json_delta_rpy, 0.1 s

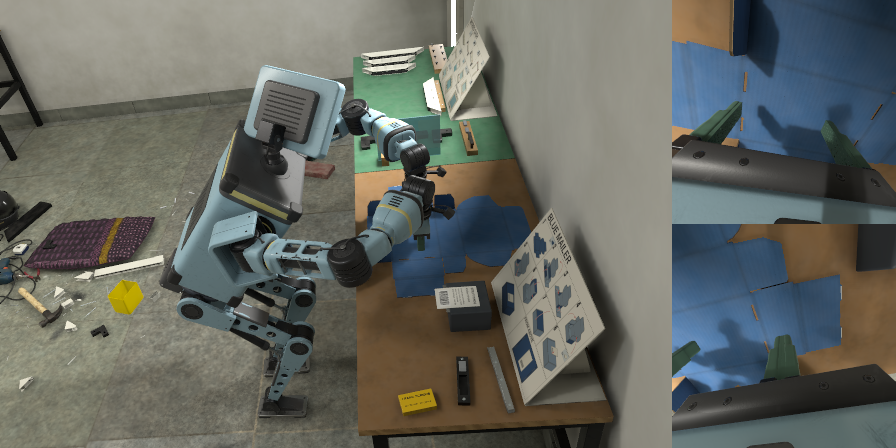R 577 -174 100, -1 1 -100, -1 -100 -1, 0. L 585 43 63, 0 0 -100, -1 -100 0, 109. Base. Camera 488 -1554 1326, -9 78 -63, 99 1 -12

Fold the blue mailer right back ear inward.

{"right": {"position": {"x": 19.4, "y": -7.8, "z": -5.6}}, "left": {"position": {"x": 0.6, "y": -0.1, "z": -16.1}}}
